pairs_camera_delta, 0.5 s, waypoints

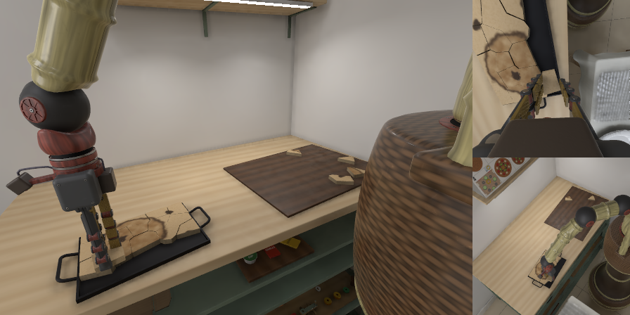R -253 181 434, 5 93 36, 38 32 -87, 37. Base. Camera 385, -5 -93 -36

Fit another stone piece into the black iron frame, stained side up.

position x=-26 y=+26 z=-14 rotation rx=-0.1 ry=+5.2 rz=+1.9 grip=-6 | base forward=+0 left=+0 turn_left=+0.0
